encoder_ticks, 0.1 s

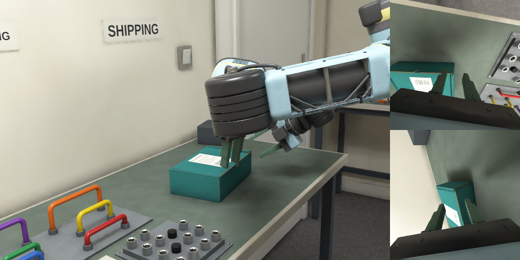R joints 86 28 -102 127 5 -99 12, 454 -88 904, 82 -3 -57, -57 2 -82, 48. L joints 99 38 -88 115 70 -83 63, 459 129 929, 19 -6 -98, 25 97 -1, 36. Torso joints 458. Base. Camera 104 1018 1265, 44 -86 -26, -90 -44 -4
3023,2370,891,3493,2109,919,2188,48,3174,2481,1044,3358,2843,1099,2767,36,458,0,0,2048

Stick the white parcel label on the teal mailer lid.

3066,2493,952,3560,2269,984,2133,52,3167,2586,1047,3444,2845,1087,2824,36,459,0,0,2048
